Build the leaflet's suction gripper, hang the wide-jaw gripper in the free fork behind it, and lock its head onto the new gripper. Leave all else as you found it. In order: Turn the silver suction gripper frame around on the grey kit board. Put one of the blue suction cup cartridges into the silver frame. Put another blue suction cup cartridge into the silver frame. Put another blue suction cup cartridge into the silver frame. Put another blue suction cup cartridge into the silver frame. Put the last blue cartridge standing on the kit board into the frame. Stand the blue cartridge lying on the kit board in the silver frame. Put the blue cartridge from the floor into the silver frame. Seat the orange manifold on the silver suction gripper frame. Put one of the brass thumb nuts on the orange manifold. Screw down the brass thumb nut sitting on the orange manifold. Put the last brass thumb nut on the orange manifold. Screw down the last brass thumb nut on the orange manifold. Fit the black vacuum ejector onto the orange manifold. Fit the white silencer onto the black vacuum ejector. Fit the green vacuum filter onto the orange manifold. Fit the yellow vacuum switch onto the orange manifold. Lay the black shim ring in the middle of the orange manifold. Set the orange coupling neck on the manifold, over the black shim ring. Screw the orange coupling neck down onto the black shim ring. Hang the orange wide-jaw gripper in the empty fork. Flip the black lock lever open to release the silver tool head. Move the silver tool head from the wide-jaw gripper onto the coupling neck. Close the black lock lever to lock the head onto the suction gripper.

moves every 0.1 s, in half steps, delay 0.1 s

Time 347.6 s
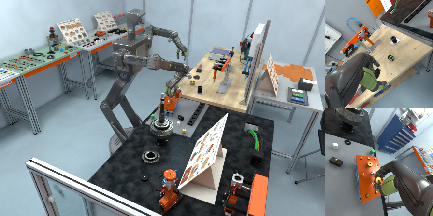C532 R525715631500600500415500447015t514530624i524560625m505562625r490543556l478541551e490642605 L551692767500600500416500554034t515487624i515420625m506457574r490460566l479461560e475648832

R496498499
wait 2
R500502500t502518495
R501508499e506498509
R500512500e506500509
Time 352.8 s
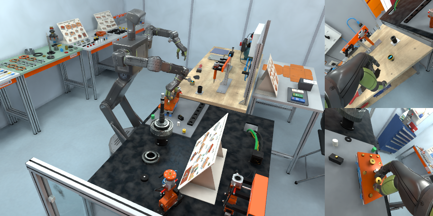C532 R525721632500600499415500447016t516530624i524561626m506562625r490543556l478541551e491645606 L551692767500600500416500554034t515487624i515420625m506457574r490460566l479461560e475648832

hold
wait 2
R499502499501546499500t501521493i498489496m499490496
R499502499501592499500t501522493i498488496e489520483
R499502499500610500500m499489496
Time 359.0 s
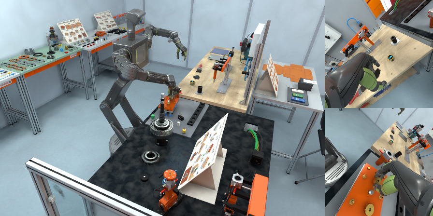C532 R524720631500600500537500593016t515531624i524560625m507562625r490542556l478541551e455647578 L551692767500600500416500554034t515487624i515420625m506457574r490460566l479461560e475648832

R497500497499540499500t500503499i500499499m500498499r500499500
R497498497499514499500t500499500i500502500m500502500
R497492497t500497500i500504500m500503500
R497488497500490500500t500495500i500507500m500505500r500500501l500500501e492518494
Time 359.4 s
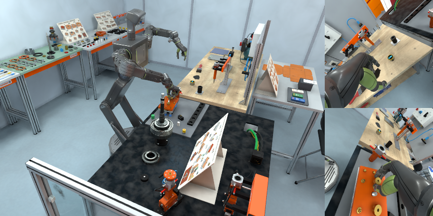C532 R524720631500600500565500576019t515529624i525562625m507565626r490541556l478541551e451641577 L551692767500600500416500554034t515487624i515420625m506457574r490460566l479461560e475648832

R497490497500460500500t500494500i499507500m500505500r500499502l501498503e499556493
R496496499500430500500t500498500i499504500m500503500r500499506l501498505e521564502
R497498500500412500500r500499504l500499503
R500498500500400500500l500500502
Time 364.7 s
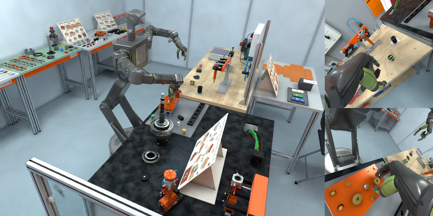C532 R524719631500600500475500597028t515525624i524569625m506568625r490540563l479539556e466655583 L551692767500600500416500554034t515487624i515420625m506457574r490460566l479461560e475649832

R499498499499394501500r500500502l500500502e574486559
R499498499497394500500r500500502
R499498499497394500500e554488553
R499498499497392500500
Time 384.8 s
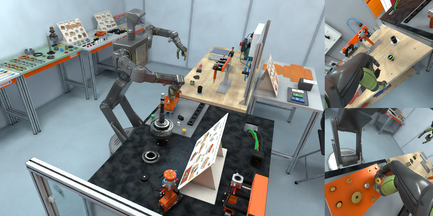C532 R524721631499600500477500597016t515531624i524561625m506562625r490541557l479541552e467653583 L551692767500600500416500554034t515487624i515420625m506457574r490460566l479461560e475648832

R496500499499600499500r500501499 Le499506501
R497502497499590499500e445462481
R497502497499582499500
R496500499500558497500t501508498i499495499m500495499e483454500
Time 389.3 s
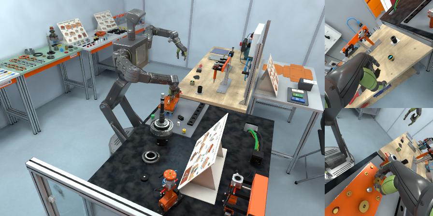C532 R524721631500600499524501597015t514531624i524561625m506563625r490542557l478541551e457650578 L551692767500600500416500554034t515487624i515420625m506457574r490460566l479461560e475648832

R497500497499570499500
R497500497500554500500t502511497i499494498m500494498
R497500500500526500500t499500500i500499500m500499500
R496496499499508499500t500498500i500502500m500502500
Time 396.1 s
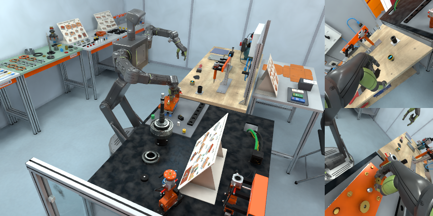C532 R524721631500600500516500599015t512532624i524560625m506563626r490543556l478542551e458652579 L551692767500600500416500554034t515487624i515420625m506457574r490460566l479461560e475648832

R499498499499520499500
R497498500499540499500t508521493
R497498500500548500500
R499500499500548500500e476478493
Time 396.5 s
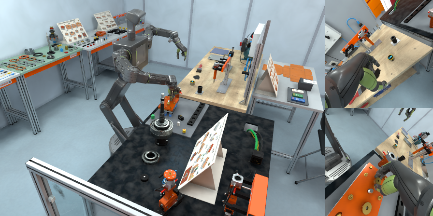C532 R524721631500600500529500596015t512531624i524560625m506563626r490543556l478542551e455651578 L551692767500600500416500554034t515487624i515420625m506457574r490460566l479461560e475648832

R499498499499546499500
R500498497499544499500
R501498496500528500500t501519493i499494498m499486494
Rt497515494m499485493
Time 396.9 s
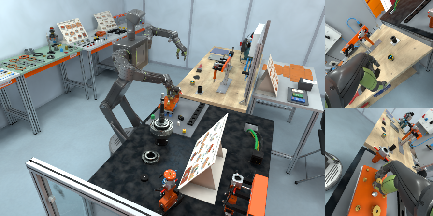C532 R524721632500600500559500581010t521536623i523557624m506564626r490543556l478542551e450646576 L550692767500600500416500554034t515487624i515420625m506457574r490460566l479461560e475649832

Rt495513495i499496498m500488495
hold
Ri499496499
R499498493499502499500t494505498i499500500m499492497r500499502l500499501
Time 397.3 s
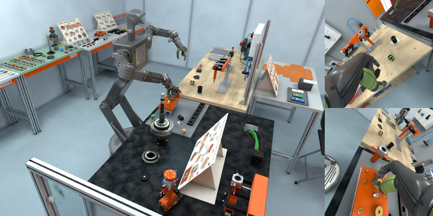C532 R524721632500600500563500578004t523540622i523555623m507564625r490543556l478542551e450646576 L551692767500600500416500554034t515487624i515420625m506457574r490460566l479461560e475649832

R497500494t492493501i501508502m499500499r500498507l500499503
R494500497t492484502i501514502m500505500r500498506l501497506
R494500497t492484502i501513501m500506499l501498507
Rt494486501r500500502
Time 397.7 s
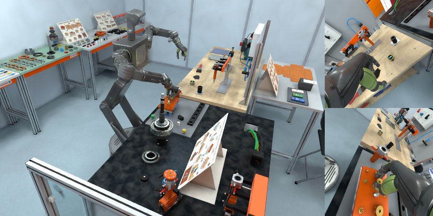C532 R523721632501600500564500577021t517530624i523566625m506567625r490541562l478539556e449645576 L551692767500600500416500554034t515487624i515420625m506457574r490460566l479461560e476649832

R497498500t499495500i500502500m500502500r500500502
R499494499t500499500r500500502
R500492497t501502500r500500502
R501490496m500499500r500500502
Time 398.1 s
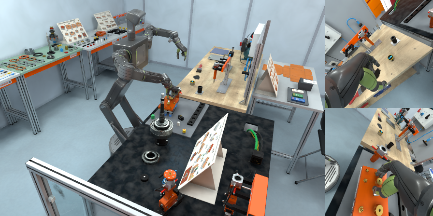C532 R523721632500600500563500577033t514522624i523570625m506571625r490540564l479539559e449645576 L551692767500600500416500554034t515487624i515420625m506457574r490460566l479461560e475649832

R504488496500498500500
R503490494500484500500
R500496497500470500500
R499498499500464500500
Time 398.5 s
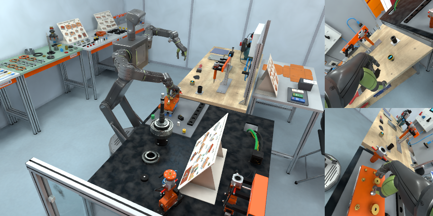C532 R524719631500600499557500582031t515524624i523570625m506570625r490540566l479539559e449646576 L551692767500600500416500554034t515487624i515420625m506457574r490460566l479461560e475648832

R500498500500462500500e524510507
R500498500501462501500
R500498497500458500500
R497498497500436500500
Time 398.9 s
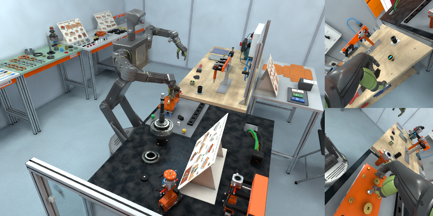C532 R524719631500600500535500594031t515524624i523570625m506570625r490540566l479539559e454649577 L551692767500600500416500554034t515487624i515420625m506457574r490460566l479461560e475648832

R499498499500412500500e565518529
R500498500501400501500
R500498500501402501500e577508545
R497498500500438500500
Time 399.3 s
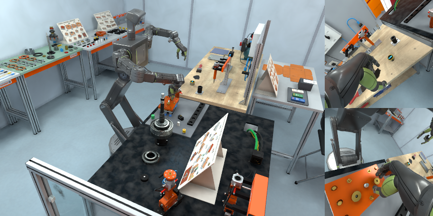C532 R525719631500600500468500595031t515524624i523570625m506570625r490540566l479539559e466653583 L551692767500600500416500554034t515487624i515420625m506457574r490460566l479461560e475648832

hold
hold
hold
hold
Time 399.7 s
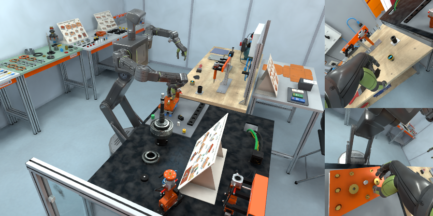C532 R524719631501600500452500588031t515524624i523570625m506570625r490540566l479539559e472653586 L551692767500600500416500554034t515487624i515420625m506457574r490460566l479461560e475648832

hold
hold
hold
R500502503
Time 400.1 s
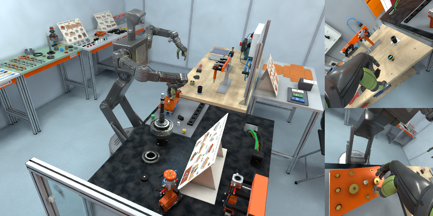C532 R525719631500600500452501588031t515524624i523570625m506570625r490540566l479539559e472653587 L551692767500600500416500554034t515487624i515420625m506457574r490460566l479461560e475648832

R503506503501500501500t500505499i500497499m500498499
R501510501t500502500i500498500m500498500
R500512500t501506499i500497499m500497499r500500499
R499508499t501513497i499494499m500494498r500500497l501501498
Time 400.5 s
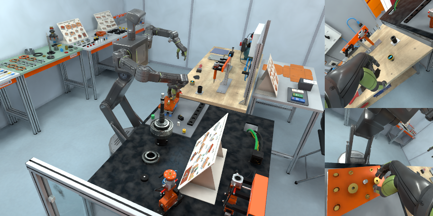C532 R525721631500600500452500588026t515527624i523568625m506568625r490540566l479539559e473654587 L551692767500600500416500554034t515487624i515420625m506457574r490460566l479461560e475648832

R497502500t500502500i500499500m500499500r500500501l500501500
Rt499495501i500502501m500502501l500500501
Ri501503501m500498502r500500502
Rt500497501
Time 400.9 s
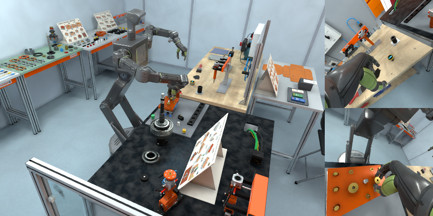C532 R525721631500600500452500588024t515528624i523567625m506567625r490540566l479539559e473655588 L551692767500600500416500554034t515487624i515420625m506457574r490460566l479461560e475648832

Ri500501500m500496500
Rm500495500
Rm500495500
Rt500502500m500499500
Rt501510498i500496499m500497498r500500499l500500499
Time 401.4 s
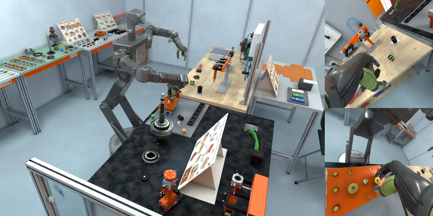C532 R525721632500600500452500588024t515526625i524568625m506561626r490540566l479539560e473655588 L551692767500600500416500554034t515487624i515420625m506457574r490460566l479461560e475648832

Rt502517495i499492498m499493496r500500497l501500497
Rt502517495i499492498m499492496
Rt501508498i500498500m500495498r500500497l501501497
Rt501509497i500497499m500494497r500500497l501501497
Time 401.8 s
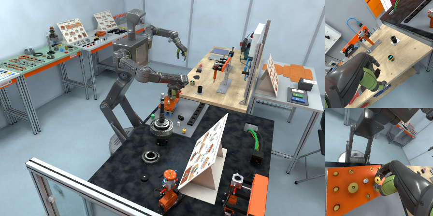C532 R526722631500600500452500588016t515531623i523564624m506561625r490540564l479539557e473655588 L551692767500600500416500554034t515487624i515420625m506457574r490460566l479461560e475648832

Rt501511497i500496499
R496498499t501513497i499495499m500492497r500500497l500500498
Rl500500498
Rr500501497l500500498
Rt501514496i499495499l500501498
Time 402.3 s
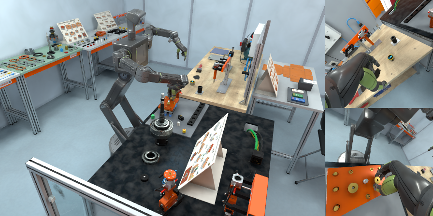C532 R525722631500600500452500588016t515531624i523564625m506560625r490540560l479540554e473655588 L551692767500600500416500554034t515487624i515420625m506457574r490460566l479461560e475648832

Rt501516495i499494498m499491496r500501498
Rt501513496i500495499m500493497
Rt500504499i500498500m500498499r500500501
Rt500499500i500501500m500501500l500499501
Rt500497500i500503500m500503500
hold
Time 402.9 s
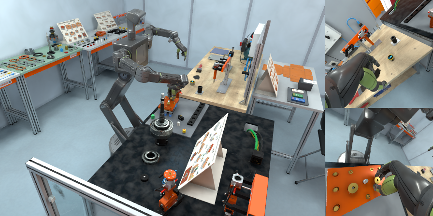C532 R525721632500600500452500588018t515530624i523564625m506561625r490541558l478541552e473655587 L551692767500600500416500554034t515487624i515420625m506457574r490460566l479461560e475648832

Ri500502500
Ri500498500
R496498499
R494498497t500505500i500497500m500495500r500499508l501499507
Rt500504500i500496500
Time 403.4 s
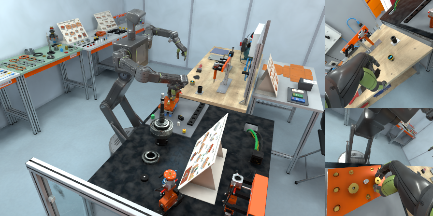C532 R525721631500600500452500588022t515528624i524565625m506564625r490541559l478540553e473655587 L551692767500600500416500554034t515487624i515420625m506457574r490460566l479461560e475648832

Rt500499500m500500499
Ri500499500m500501499
Rt501509498i500498499m500494498r500500499
Rt502517496i499494498m500490497r500500497l500500498
hold
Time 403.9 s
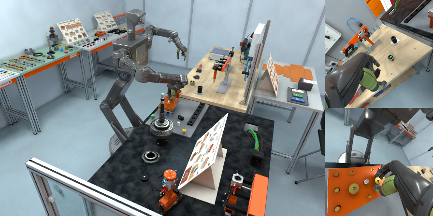C532 R525721631500600500452500588018t515530624i524563625m506563626r490540566l479539560e473655587 L551692767500600500416500554034t515487624i515420625m506457574r490460566l479461560e475648832

Rm499490496r500500497l501500497
Rr500500497
Rr500500497l501501497
Rr500500497
hold
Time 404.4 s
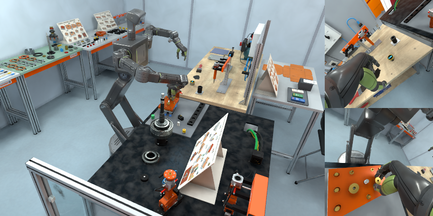C532 R525721631500600500452500588017t515531624i524562625m506562626r490540561l480539556e473655587 L551692767500600500416500554034t515487624i515420625m506457574r490460566l479461560e475648832

Rr500500497l500500498
Rt502517495i499493498m500489496l500500498
Rt503525490i498489496m500485493r499501498
R496498499500502500500t503526490l500501499
R496498499500514500500t503527490i498488496m499484493l500501499
